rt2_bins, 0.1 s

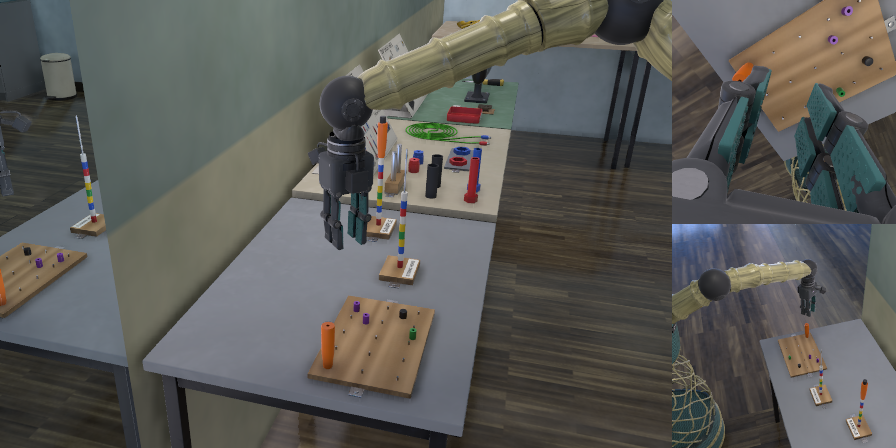R 851 93 244, -1 0 -100, -50 -86 1, 33. Camera 319 962 744, 48 -76 -43, -84 -54 1

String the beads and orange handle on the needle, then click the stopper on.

0 125 142 114 128 128 128 180
